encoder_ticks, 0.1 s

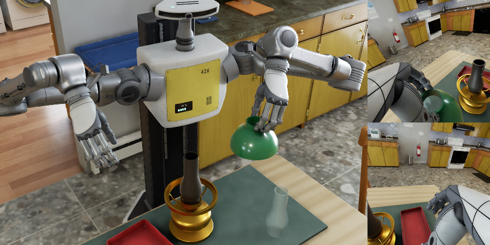R joints -2 97 39 108 -82 79 -126, 478 -410 1124, 17 42 -89, 93 -38 0, 74, tips 11 6 134, 25 96 136, 6 96 135, -11 97 131. L joints 85 47 -39 128 78 -90 88, 529 -10 1124, -9 -36 -93, -97 26 -1, 45, tips 14 -21 134, 25 -82 135, 6 -82 135, -11 -75 131. Torso joints 577. Camera 1352 -624 1790, -75 36 -55, 43 90 -1
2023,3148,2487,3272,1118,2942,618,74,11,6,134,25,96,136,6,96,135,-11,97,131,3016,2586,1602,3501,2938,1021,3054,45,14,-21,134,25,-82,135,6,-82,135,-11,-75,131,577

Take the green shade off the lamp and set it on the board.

2022,3148,2487,3272,1117,2942,618,74,11,6,134,25,96,136,6,96,135,-11,97,131,2945,2594,1574,3554,2876,1045,3059,30,19,-65,118,23,-54,128,6,-65,130,-11,-75,131,577
